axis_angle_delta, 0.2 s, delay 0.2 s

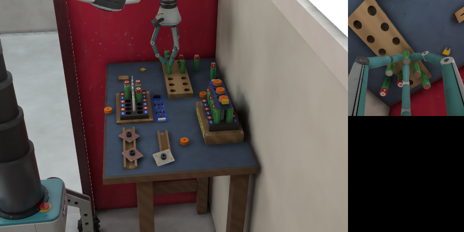R 572 162 69, 0 0 -100, -38 93 0, 14, tips 0 -13 199, 13 7 199, -11 7 199. Camera 410 -1320 804, 10 83 -55, 99 -12 -1

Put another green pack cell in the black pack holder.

position: 0.0 0.0 1.2; gripper: 0.1; thumb: 0.0 0.5 -0.2; index: -0.8 -0.4 -0.3; middle: 0.8 -0.5 -0.3
